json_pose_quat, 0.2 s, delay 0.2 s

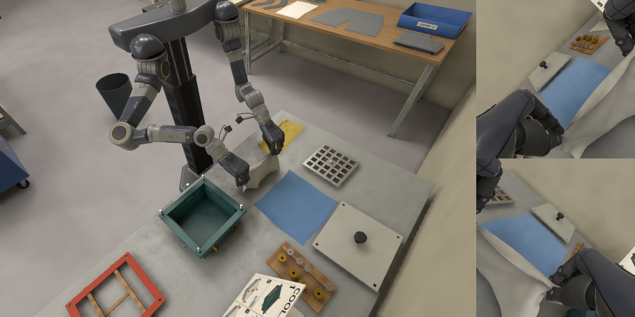R 566 -226 109, 19 4 -98, 97 18 19, 0, tips 15 42 126, 24 52 126, 4 52 127, -12 47 122, -27 49 109. L 564 -39 109, 19 -4 -98, -96 22 -19, 0, tips 9 -41 124, 18 -50 125, 4 -55 127, -12 -47 122, -28 -49 109. Base. Camera 976 -631 916, -47 44 -76, 73 68 -5
{"right": {"position": [0.566, -0.226, 0.109], "rotation": [0.061, 0.636, 0.766, 0.074], "gripper": 0.000, "thumb": [0.015, 0.042, 0.126], "index": [0.024, 0.052, 0.126], "middle": [0.004, 0.052, 0.127], "ring": [-0.012, 0.047, 0.122], "little": [-0.027, 0.049, 0.109]}, "left": {"position": [0.564, -0.039, 0.109], "rotation": [0.059, -0.620, 0.779, -0.075], "gripper": 0.000, "thumb": [0.009, -0.041, 0.124], "index": [0.018, -0.050, 0.125], "middle": [0.004, -0.055, 0.127], "ring": [-0.012, -0.047, 0.122], "little": [-0.028, -0.049, 0.109]}, "base": [0.000, 0.000, 0.000]}

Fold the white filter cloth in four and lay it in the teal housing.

{"right": {"position": [0.530, -0.227, 0.087], "rotation": [0.082, 0.637, 0.761, 0.098], "thumb": [0.017, 0.069, 0.115], "index": [0.019, 0.036, 0.120], "middle": [0.005, 0.042, 0.122], "ring": [-0.012, 0.048, 0.122]}, "left": {"position": [0.527, -0.038, 0.087], "rotation": [0.081, -0.617, 0.776, -0.098], "thumb": [0.018, -0.065, 0.114], "index": [0.019, -0.036, 0.119], "middle": [0.005, -0.044, 0.122]}}
